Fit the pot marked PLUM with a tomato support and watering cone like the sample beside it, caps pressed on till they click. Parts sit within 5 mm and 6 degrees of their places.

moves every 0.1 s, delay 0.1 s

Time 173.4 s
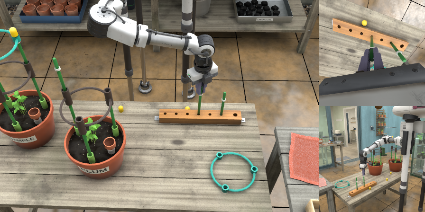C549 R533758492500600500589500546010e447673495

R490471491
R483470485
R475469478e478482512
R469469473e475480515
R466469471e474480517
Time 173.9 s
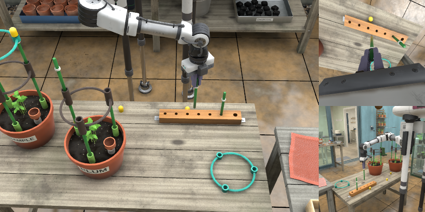C549 R525742484500600500589500546010e436663501

R466468471e476483517
R467468471e479486516
R467468471e482487515
R466468471e487486513
R466468471e489486512
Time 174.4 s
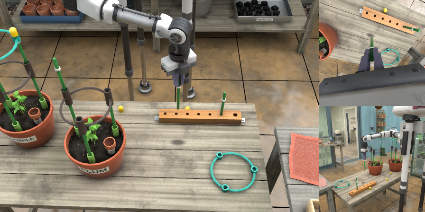C549 R507725468500600500589500546010e426655509

R467468470e491486511
R467468470
R467468471
R467468472
R467467473e500488504
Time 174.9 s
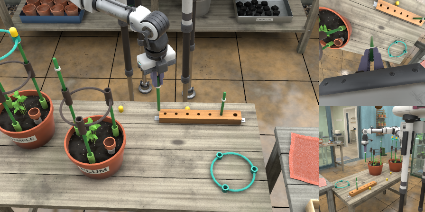C549 R489707452500600500589500546010e423650513

R467466473e502486503
R467465473e504488501
R466465474e507487499
R465467475
R462470476
